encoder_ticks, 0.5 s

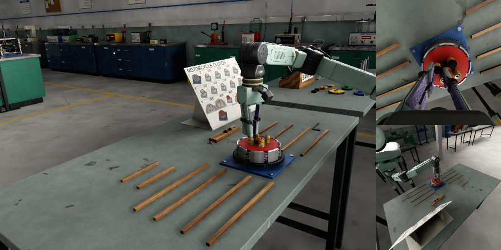R joints -23 110 -86 77 109 -98 112, 476 520 116, 0 0 -100, -16 -99 0, 18. Torso joints 607. Base. Camera -206 1265 468, 77 -55 -31, -59 -80 -4
1782,3297,1073,2928,3285,931,3323,18,607,0,0,2048

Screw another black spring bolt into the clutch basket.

1772,3250,1129,2923,3222,884,2557,18,607,0,0,2048
